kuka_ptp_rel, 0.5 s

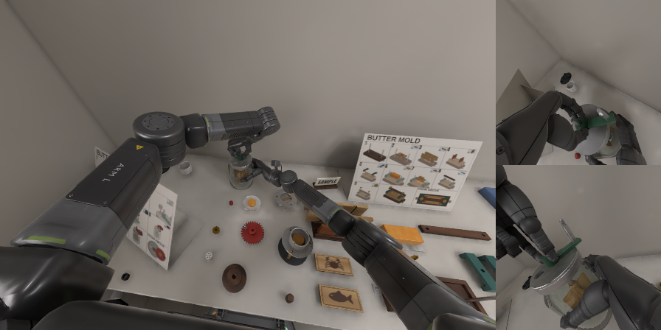R joints 46 12 -63 56 118 -19 -1, 574 95 84, -10 92 -37, 99 11 0, 96, tips 15 -7 124, 21 116 118, 4 115 121, -13 112 118, -28 107 99. L joints 89 5 -102 58 66 -102 127, 580 104 178, 0 0 -100, -27 -96 -1, 17, tips 17 -30 124, 24 -62 125, 6 -62 125, -10 -43 56, -22 -42 51. Torso joints 378. Base. Head 7 46. Camera 74 9 651, 69 9 -72, 12 -99 0

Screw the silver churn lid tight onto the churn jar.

R: PTP_REL {A1 -0.01, A2 -0.07, A3 0.15, A4 -0.19, A5 0.08, A6 -0.15, A7 -0.17}
R: GRIP(91.9)
R: SET_thumb({thumb_x -1.4, thumb_y -0.1, thumb_z 0.6})
L: PTP_REL {A1 1.95, A2 16.69, A3 -1.51, A4 24.26, A5 -11.19, A6 26.01, A7 -33.21}
L: GRIP(0.6)
L: SET_thumb({thumb_x -2.8, thumb_y 0.6, thumb_z 1.0})
L: SET_index({index_x -0.3, index_y 0.9, index_z -1.2})
L: SET_middle({middle_x -0.1, middle_y -1.5, middle_z 1.2})
